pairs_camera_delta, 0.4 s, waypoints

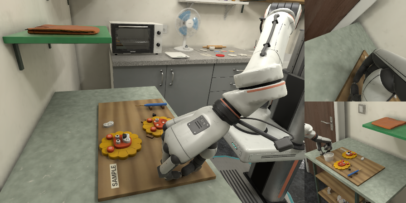R 68 190 485, -15 77 62, -93 11 -35, 0, tips 24 51 155, 26 79 157, 9 62 93, -14 58 82, -31 58 75. Base. Camera 391, 4 -90 -43

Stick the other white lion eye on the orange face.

position x=-2 y=-36 z=-6 rotation rx=+0.0 ry=-0.5 rz=-0.2 thumb thumb_x=+1 thumb_y=+5 thumb_z=-2 index index_x=+1 index_y=-4 index_z=-2 middle middle_x=+0 middle_y=+1 middle_z=-3 ring ring_x=-1 ring_y=+1 ring_z=-2 little little_x=+0 little_y=+1 little_z=-2
